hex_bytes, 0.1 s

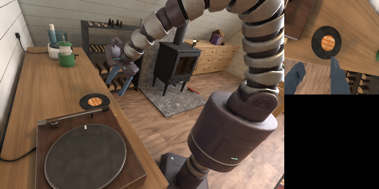R -117 365 628, -45 86 25, -77 -51 38, 76. Camera 519, 9 55 83, 99 -16 0

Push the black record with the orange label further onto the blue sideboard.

7D77C27478068207E9153
